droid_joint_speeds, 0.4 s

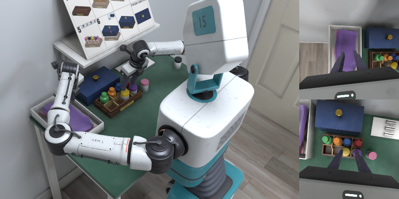R joints 74 34 -72 103 -115 96 -112, 514 -141 111, 26 -1 -97, -7 -100 0, 51. L joints 87 34 -83 85 78 -79 -122, 602 150 142, 30 -12 -95, 10 -98 15, 37. Torso joints 328. Base. Camera -263 754 1194, 41 -58 -70, -76 -64 8

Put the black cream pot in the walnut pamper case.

[-0.03, 0.43, 0.08, 0.19, 0.10, -0.03, -0.10, 0.58, 0.00, 0.00, 0.00, 0.00, 0.00, 0.00, 0.00, 0.71, 0.000, 0.000, 0.000, 0.000]
